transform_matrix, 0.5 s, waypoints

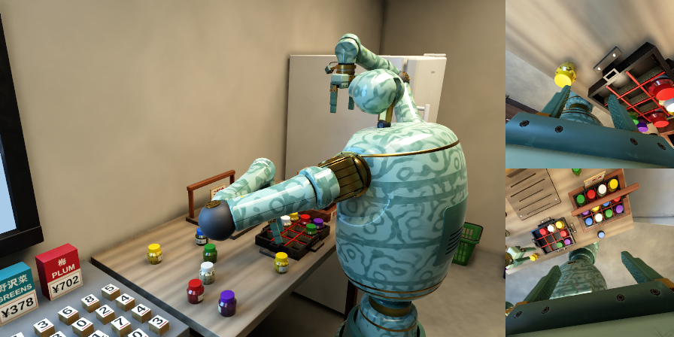R 332 -169 451, 0 0 -100, 0 -100 0, 110. L 291 210 95, -24 -17 -96, 60 -80 -1, 68. Base. Camera -373 994 642, 67 -67 -31, -70 -71 1
right matrix: 1.000 0.000 -0.002 0.332 0.000 -1.000 0.001 -0.169 -0.002 -0.001 -1.000 0.451; gripper: 0.110
left matrix: 0.761 0.601 -0.243 0.291 0.578 -0.799 -0.166 0.210 -0.294 -0.014 -0.956 0.095; gripper: 0.068
base: 0.000 0.000 0.000

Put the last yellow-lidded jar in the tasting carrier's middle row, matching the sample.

right matrix: 1.000 0.000 -0.001 0.332 0.000 -1.000 0.000 -0.169 -0.001 0.000 -1.000 0.451
left matrix: 0.788 0.470 -0.397 0.250 0.419 -0.883 -0.214 0.251 -0.451 0.002 -0.893 0.082
